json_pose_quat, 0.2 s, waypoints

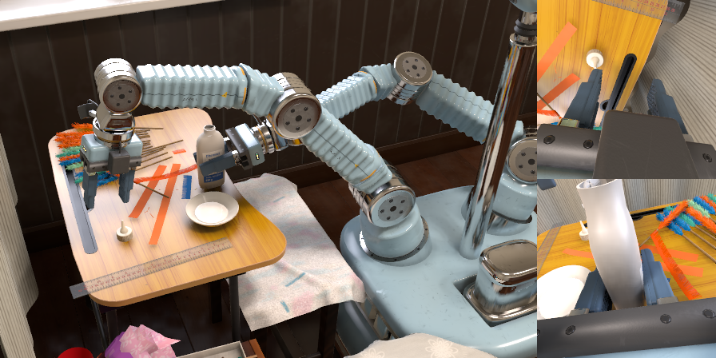R 215 559 63, 0 98 -21, 100 0 0, 34. L 81 781 135, 1 21 -98, -16 97 20, 55. Camera -909 877 894, 74 -31 -60, -38 -93 1
{"right": {"position": [0.215, 0.559, 0.063], "rotation": [0.444, -0.550, -0.549, -0.445], "gripper": 0.034}, "left": {"position": [0.081, 0.781, 0.135], "rotation": [0.012, -0.079, 0.991, 0.104], "gripper": 0.055}}

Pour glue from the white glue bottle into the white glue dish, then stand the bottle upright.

{"right": {"position": [0.214, 0.560, 0.063], "rotation": [0.444, -0.549, -0.550, -0.446], "gripper": 0.030}, "left": {"position": [0.081, 0.781, 0.134]}}
